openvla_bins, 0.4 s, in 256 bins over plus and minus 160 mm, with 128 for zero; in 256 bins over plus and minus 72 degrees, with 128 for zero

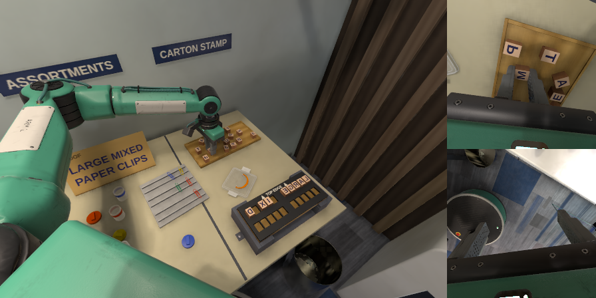R 601 176 174, 0 70 71, 93 26 -26, 110. L -48 1 736, 0 70 71, -62 -56 55, 21. Base. Head 22 45. Camera 555, 0 -70 -71

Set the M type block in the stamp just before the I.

128 128 128 128 128 128 255 133 110 100 128 118 118 0 128 128 128 128 128
